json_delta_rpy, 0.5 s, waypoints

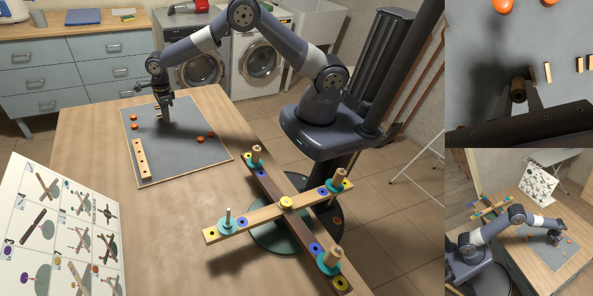R 616 -230 42, 0 0 -100, 11 -99 0, 25. Base. Camera 696 637 636, -26 -69 -67, -94 34 2

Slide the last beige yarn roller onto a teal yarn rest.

{"arm": {"position": {"x": -4.5, "y": 52.1, "z": 48.8}, "rotation": {"roll": 0.1, "pitch": 0.0, "yaw": 7.0}, "grip": 0.00}}
